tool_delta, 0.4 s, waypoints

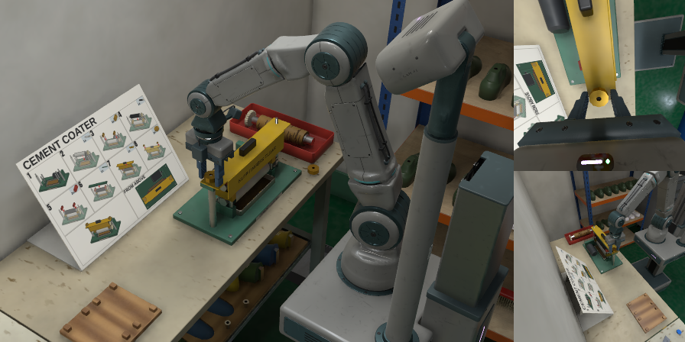R -106 1031 1276, 0 100 0, 79 0 -61, 41. Base. Camera 1208, 0 62 78, 100 -1 0

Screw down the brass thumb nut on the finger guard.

R500500499500500387500 B500500500
